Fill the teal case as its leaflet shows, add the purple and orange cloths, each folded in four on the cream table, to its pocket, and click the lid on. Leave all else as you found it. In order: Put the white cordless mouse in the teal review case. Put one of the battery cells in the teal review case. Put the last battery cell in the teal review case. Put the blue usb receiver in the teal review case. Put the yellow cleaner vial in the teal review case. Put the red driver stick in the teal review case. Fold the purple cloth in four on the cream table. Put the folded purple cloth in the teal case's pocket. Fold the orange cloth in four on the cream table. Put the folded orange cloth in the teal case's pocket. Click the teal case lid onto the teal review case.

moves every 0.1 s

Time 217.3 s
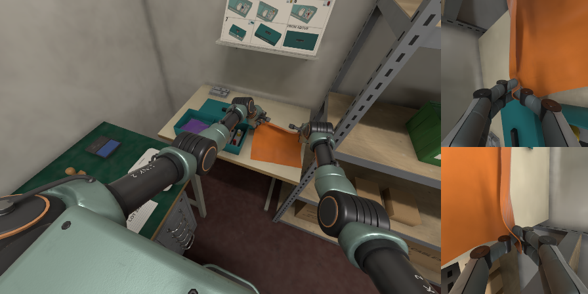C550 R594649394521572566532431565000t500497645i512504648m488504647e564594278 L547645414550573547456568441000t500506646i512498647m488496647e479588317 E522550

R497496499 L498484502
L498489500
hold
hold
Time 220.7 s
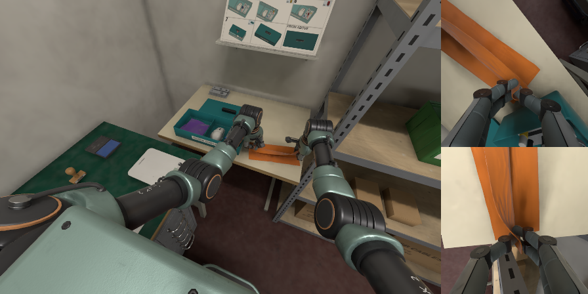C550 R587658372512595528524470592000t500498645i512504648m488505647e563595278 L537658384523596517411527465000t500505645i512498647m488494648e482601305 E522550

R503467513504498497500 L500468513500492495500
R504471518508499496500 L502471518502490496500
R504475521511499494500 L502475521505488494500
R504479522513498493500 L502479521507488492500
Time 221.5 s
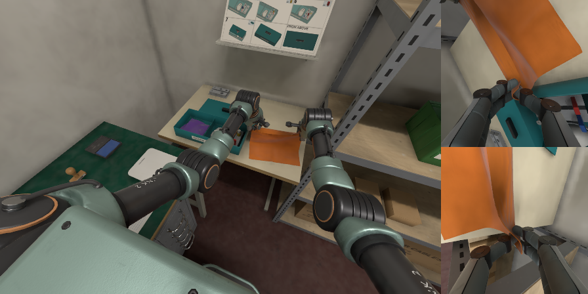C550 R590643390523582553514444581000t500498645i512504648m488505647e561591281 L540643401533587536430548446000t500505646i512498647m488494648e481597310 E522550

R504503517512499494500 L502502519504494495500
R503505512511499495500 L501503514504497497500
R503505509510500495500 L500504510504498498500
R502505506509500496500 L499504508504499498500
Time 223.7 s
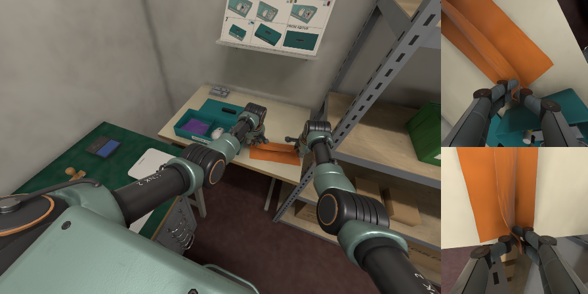C550 R589661376515593534517463591000t500498645i512504648m488505647e563593279 L539662390518596522414526456000t500505645i512498647m488494648e485593311 E522550

R499515479494500503500 L496515480494504504500
R498513481494500502500 L496513482496502503500
R498510485495500502500 L495510485498501502500
R498506489 L496506490499501501500
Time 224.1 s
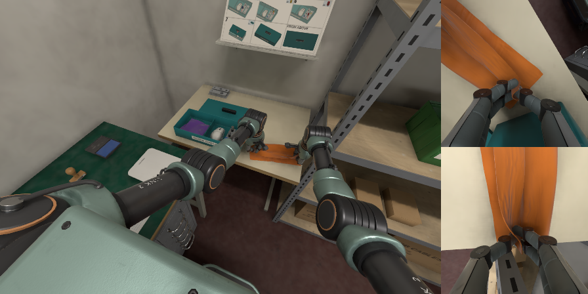C550 R588667371512595528518470594000t500498645i512504648m488505647e563596277 L539667384516597517412522457000t500505645i512498647m488494648e485595309 E522550

R500502494 L497502495
hold
hold
L498500498
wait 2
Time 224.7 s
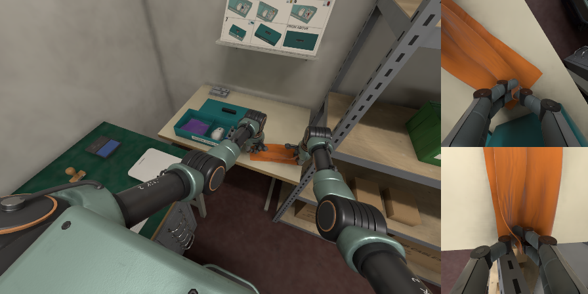C550 R588667370511595528518470594000t500498645i512504648m488505647e564596277 L539667383516597516412522457000t500505645i512498647m488494648e485596308 E522550

R501494498 L498495499500499498500
R501485500499501500500 L497486500500498493500
R501476502500501500500 L496476502501496490500
R501468505501501499500 L497469505501494488500i500514493
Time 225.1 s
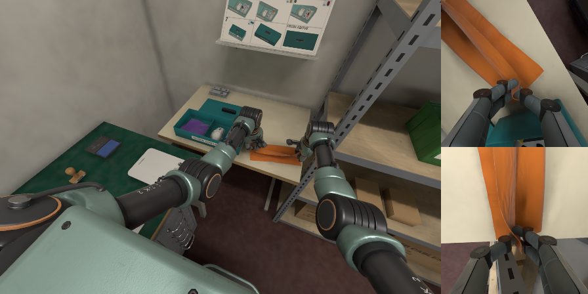C550 R588660371512595528519471594000t500498645i512505648m488505647e563596277 L538660384525595518417531454000t500505645i512498647m488494648e482601306 E522550

R502467509503502499500 L499466510500492489500
R503468517506502498500 L501467517500490492500
R505472523511502496500 L503469523500487493500
R506476526514502495500 L504474528502485493500
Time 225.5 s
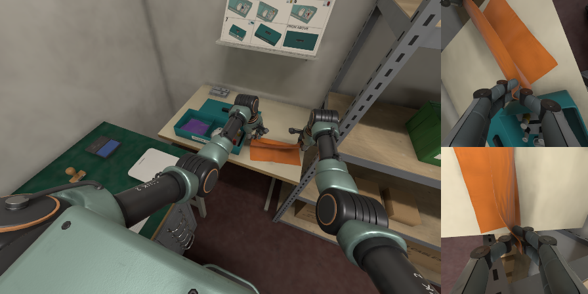C550 R590648380516591537520460589000t500498645i512505648m488505647e563593279 L540647392534591522429540442000t500505646i512498647m488494648e480600308 E522550

R507482527516503494500 L505481529503485492500
R507489525515503494500 L505488529505486491500
R506496521514502495500 L504497527507489491500
R505502518513501495500 L504506525510492492500
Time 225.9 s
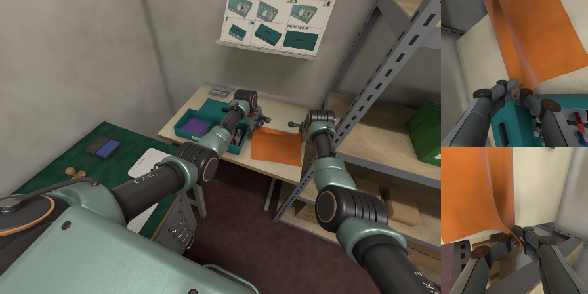C550 R592645390524581554520441579000t500498645i512504648m488505647e562591280 L543644404540585535446553435000t500505646i512498647m488494648e480594313 E522550

R505508513512500495500 L504512522511495493500
R505510510511500495500 L503514519511497494500
R505511506510500495500 L502514516510498495500
R504510504509500496500 L501513513510499496500
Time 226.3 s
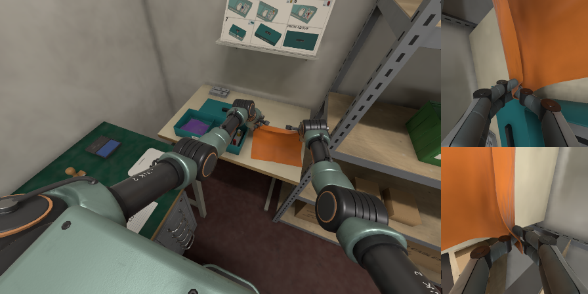C550 R594649396529570565515429569000t500498645i512504648m488505647e562591280 L545650412545575548453566441000t500506646i512498647m488494648e479592315 E522550

R503508501506500497500 L500509508507499498500
R502503498503500499500
L497499499
hold
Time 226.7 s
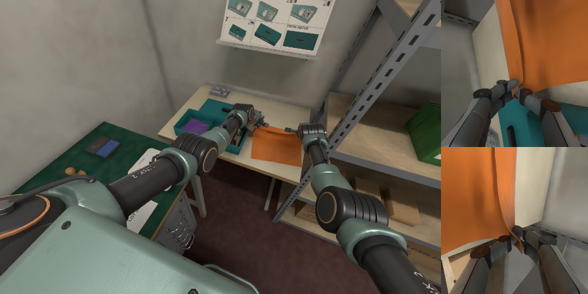C550 R594650396529567568514427566000t500498645i512504648m488505647e563592280 L545652414546573551454569443000t500506646i512498647m488494648e480589317 E522550

hold
hold
hold
R501499492496500501500 L497497494498500504500
R500498487492500502500 L496495488496500508500
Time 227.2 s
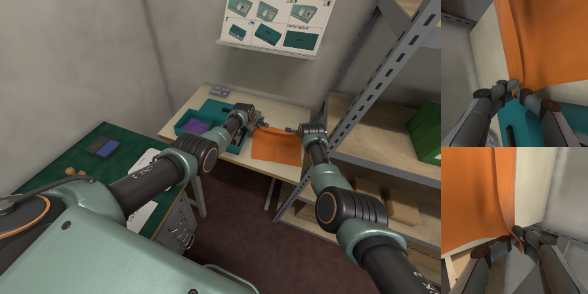C550 R594650396529569567515428568000t500498645i512504648m488505647e563592280 L545652413544574550453567443000t500506646i512498647m488494648e480589317 E522550

R499497482489499504500 L496493483495500512500
R499498480487499504500 L496496480494500513500
R498501479487499504500 L496498479493502513500
R498506478487499504500 L495502477493504513500
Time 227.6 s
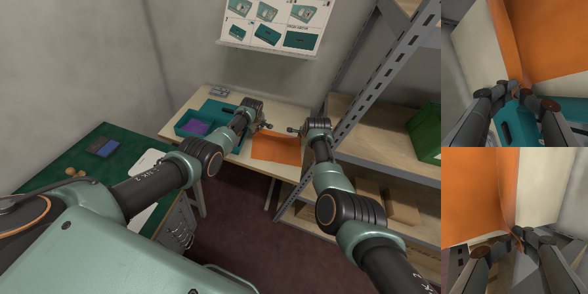C550 R593650389524580555517441579000t500498645i512504648m488505647e562593279 L544651407532584543442553438000t500505646i512498647m488494648e483589314 E522550

R497511476487498505500 L494507474493506512500
R497514475487498505500 L494512472492507511500
R497516475487498504500 L494514473493508509500
R497516477489499503500 L494515474494509508500
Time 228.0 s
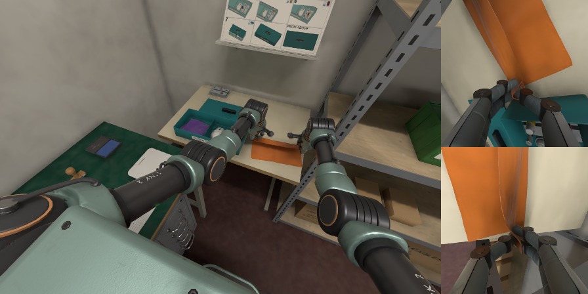C550 R591657379516591538518459589000t500498645i512504648m488505647e564593279 L542656395522593530428537440000t500505646i512498647m488494648e485591312 E522550

R497516478490499503500 L494517475493509507500
R496516479492499503500 L494516477493508506500
R497514481492499503500 L495514480494507505500
R497514483492500503500 L495514481495506505500
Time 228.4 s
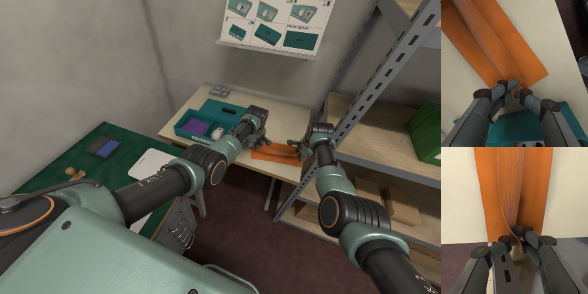C550 R590663373513595529519469593000t500498645i512505648m488505647e564594278 L541663387518596521421526445000t500505646i512498647m488494648e485593310 E522550

R498510486492500503500 L495512484497504503500
R498509487493500503500 L495511486498503502500
R499504491 L496506491
L498501495
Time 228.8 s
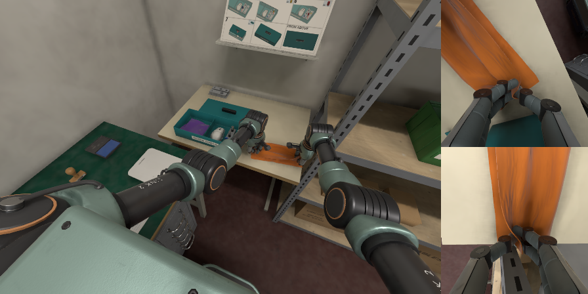C550 R589667369509597521520478595000t500498645i512505648m488505647e566589281 L540667383516597517418522448000t500505646i512498647m488494648e485595308 E522550

hold
hold
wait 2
R500499496 L497500496
R500498494 L495500493
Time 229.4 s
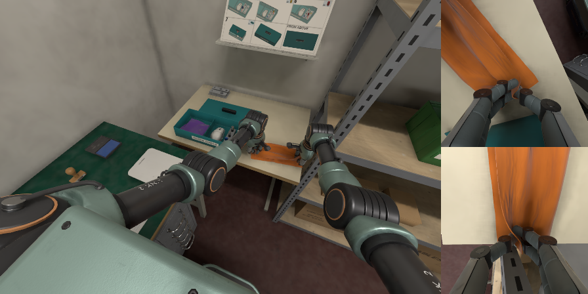C550 R589667369509597521520478595000t500498645i512505648m488505647e566589281 L539667382516597517418522448000t500505646i512498647m488494648e485596308 E522550

L494500491
R499499494 L494499492
L495499495
hold
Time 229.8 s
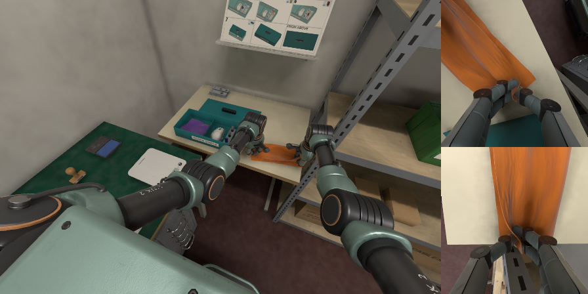C550 R588667368509597521520478595000t500498645i512505648m488505647e565593279 L538667380516597517418523448000t500505645i512498647m488494648e484601304 E522550

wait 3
Rt500513493i500487493m500490495 Lt500486492i500511493m500513493
Rt500500497i500498496m500500497 Lt500498497i500500497m500503496
Rt500486500i500511498m500511499 Lt500511499i500487499m500491498
Rt500481501i500515499m500515500 Lt500516500i500483500m500487499
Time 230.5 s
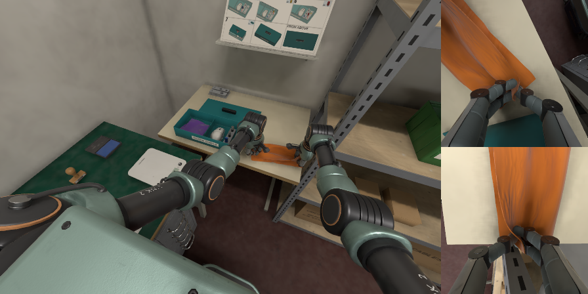C550 R588667368509597521520478596000t500498644i512506647m488506646e565593279 L538667380516597516418522448000t500506645i512496646m488492647e484601304 E522550

Rt500480502i500515500m500515501 Lt500516501i500483500m500486500
Rt500490501i500509500m500508501 L500499498t500509501i500490501m500492501
Rt500497500i500503500 Lt500502500i500496500
Rm500500501
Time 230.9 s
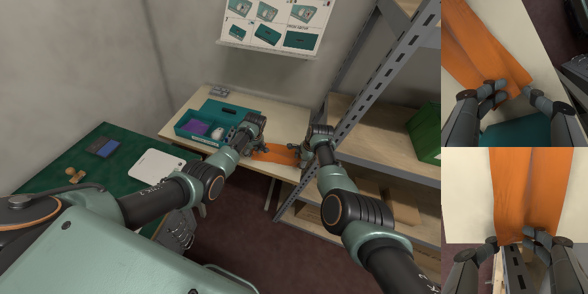C550 R589667367509597521520478596025t500479645i512520646m488521647e565593279 L538667380516597516417522448025t500521645i512480646m488479647e484601304 E522550

Rm500499500 Lt500499500i500501500m500501500
Rm500499500 Lm500501500
hold
Rt500500501
R499494497 L499493498497500501500
R499487496 L499483497493501502500
R498479494 L496473493489501501500
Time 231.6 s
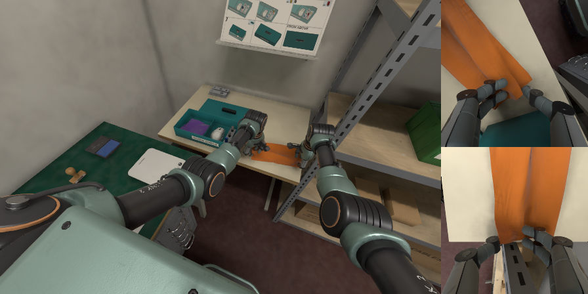C550 R589665367509597521520478595024t500479646i512520646m488520647e565595278 L538664380514598512417519448024t500521645i512480647m488480647e485598306 E522550

R496474490 L493466485487501500500
R493471484500500501500 L486466480489503500500
R490472478500499502500 L477471478492508501500
R490476476501499504500 L466480486496515503500
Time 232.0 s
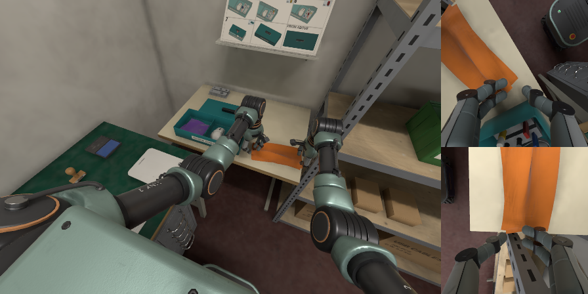C550 R586654361508597521519478596024t500479646i512520646m488520647e561604272 L532652373514599497414510450024t500521645i512480647m488480647e483600306 E522550

R491482479501499506500 L457489501501524504500
R495489486501500505500 L451496513504530505500
L450499517505532505500
L456498516505529504500
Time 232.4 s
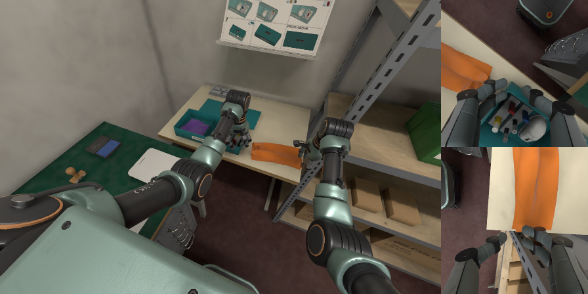C550 R584649356502597523520477595024t500479646i512520646m488520647e559609268 L514649376506600497401506486024t500521645i512480647m488480647e475604308 E522550

L465498512504523503500
L479498506502514502500
L491498501501506501500
hold
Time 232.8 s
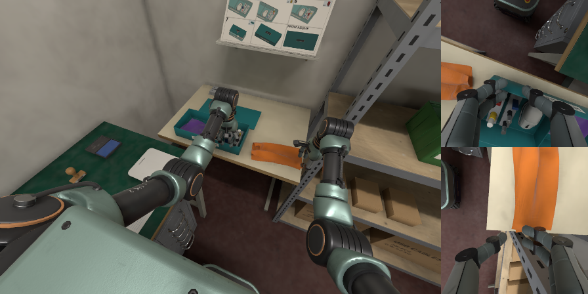C550 R584649356502597523521478595024t500479646i512520646m488520647e560608268 L504649380503600499400503509024t500521645i512480647m488480647e470606309 E522550

hold
hold
L500499499
L500499499
R500500499 L501499499
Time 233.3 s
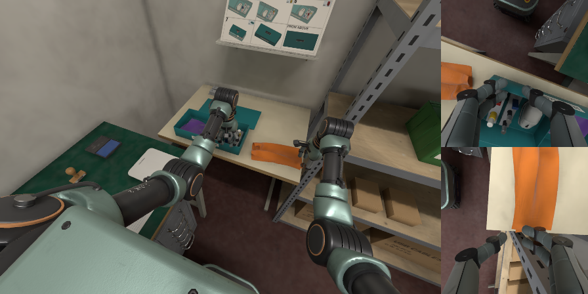C550 R584649356502597523521478595024t500479646i512520646m488520647e560608268 L504649380503600499400503509024t500521645i512480647m488480647e470606309 E522550

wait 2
L500499499
hold
R499499497500500501500
R497498491502499503500
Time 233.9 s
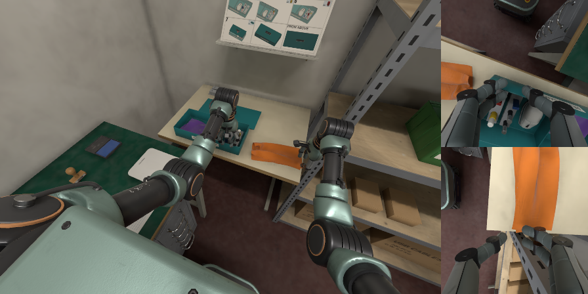C550 R584650356501597523521478595024t500479646i512520646m488520647e560609268 L504649380503600499400503509024t500521645i512480647m488480647e470606309 E522550

R494498483504499505500
R491497474504499507500
R489497470503499508500
R490497473502499506500
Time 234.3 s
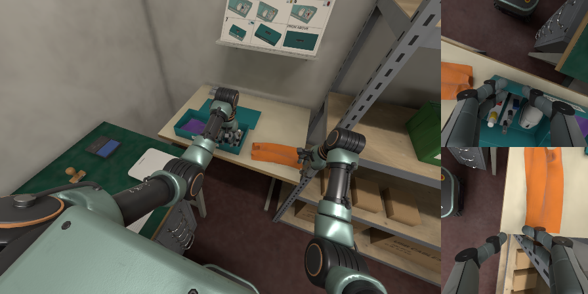C550 R580649346491596528521474594024t500479646i512520646m488520647e559616259 L504649380503600499400503509024t500521645i512480647m488480647e470606309 E522550

R492498481500500504500
R496499490
hold
hold
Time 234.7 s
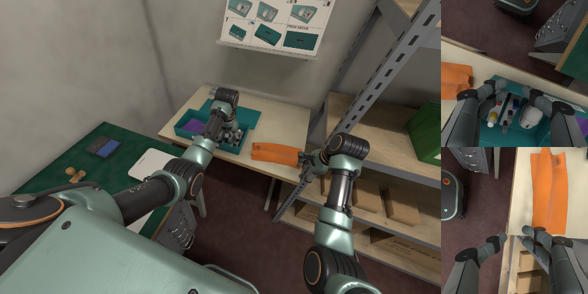C550 R578648342489595528522475594024t500479646i512520646m488520647e558619255 L504649380503600499400503509024t500521645i512480647m488480647e470606309 E522550

R499499499
hold
B503500491
B508500474
B513500456
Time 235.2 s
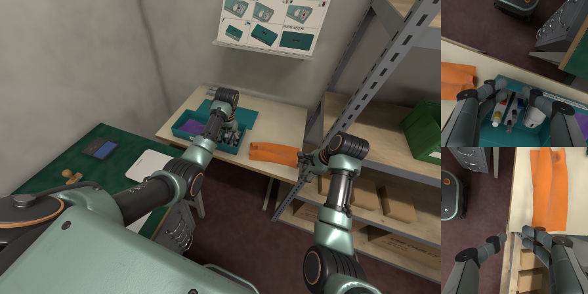C550 R578648343489595528522475594024t500479646i512520646m488520647e559619256 L504648380503600500400503509024t500521645i512480647m488480647e471606310 E522550

B517499443
L502500500 B519499435
B519499432
R500498497 B518499437
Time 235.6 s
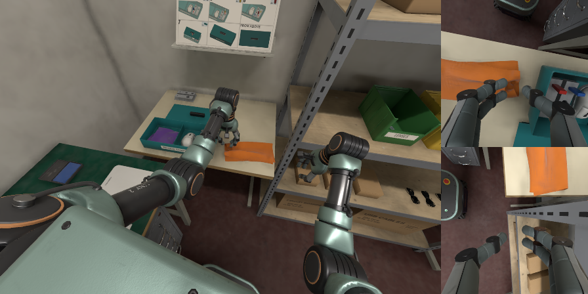C550 R578649342489596527522476594024t500479646i512520646m488520647e557619255 L504649380503600499400503509024t500521645i512480647m488480647e470606308 E522550

B515499447
B511499461
B505500481
hold
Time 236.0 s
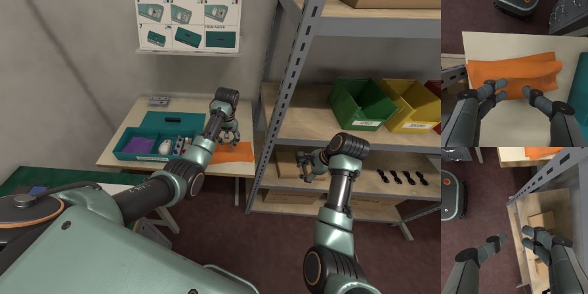C550 R578649342488595528522475594024t500479646i512520646m488520647e557619255 L504649380502600499400502509024t500521645i512480647m488480647e469606308 E522550

hold
hold
hold
hold
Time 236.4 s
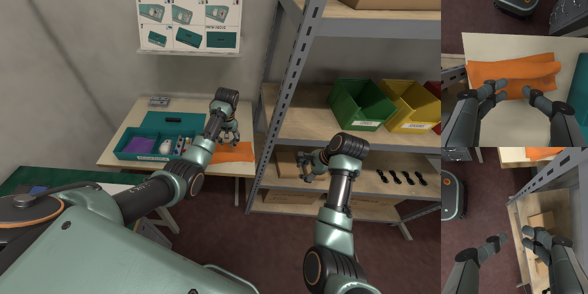C550 R578648342489595528522475594024t500479646i512520646m488520647e558619256 L504649380503600499400503509024t500521645i512480647m488480647e471606309 E522550

hold
hold
hold
hold
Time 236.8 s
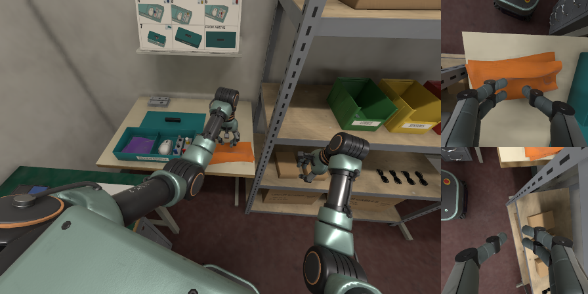C550 R578648342489595528522475594024t500479646i512520646m488520647e558619255 L504649380503600499400503509024t500521645i512480647m488480647e470606309 E522550

hold
L496501500500507500500t500496500i500505500m500506500
L492503501500515500500
L487506502500523500500t500495500i500505500m500506500
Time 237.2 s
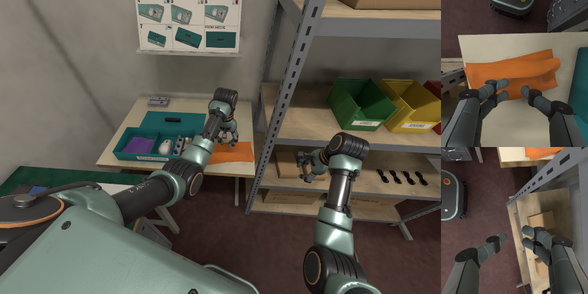C550 R578648342489595528522475594024t500479646i512520646m488520647e557619255 L502649381503600499402503519017t500518645i512483647m488484647e469606309 E522550

L485507503500528500500t500496500i500505500m500505500
L483508504500532500500t500496500i500505500
L483508504500532500500t500499500i500501500
L483508504500532500500t500494498i500505498m500506498
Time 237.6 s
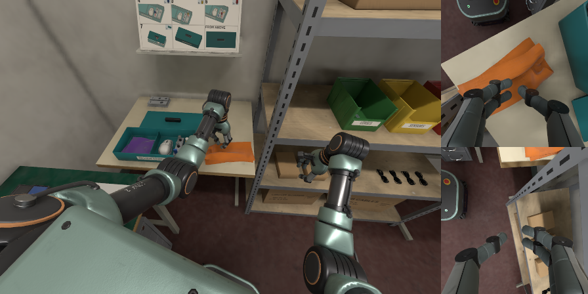C550 R578648342489595528522475594024t500479646i512520646m488520647e558619255 L496653382502600498419503558009t500514645i512488647m488489647e465607311 E522550

L483508503500532499500t500498499i500502499m500503499
L483508503500533499500t500493497i500506498m500506497
L483508504501531500500t500501501i500499501m500498501
L485510504501530500500t500498500i500502500m500502500
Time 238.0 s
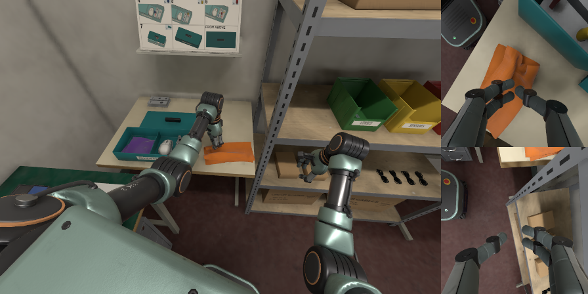C550 R578648342489595528522475594024t500479646i512520646m488520647e558619255 L490656384502600497448504585000t500509643i512492645m488493645e461607312 E522550

L486513503500527500500t500493497i500505498m500505498
L490516501500519500500t500502502i500498501m500497501
L495518500500509500500t500504502
L499517499m500495502
